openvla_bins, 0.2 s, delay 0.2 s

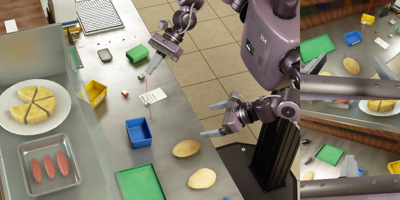R -2 -99 1686, -57 82 0, -73 -51 46, 0. L 195 68 1648, -77 19 61, 31 -72 62, 110. Camera 1483, 2 -68 -73

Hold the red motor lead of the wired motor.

128 128 128 128 128 128 0 128 128 128 128 128 128 255
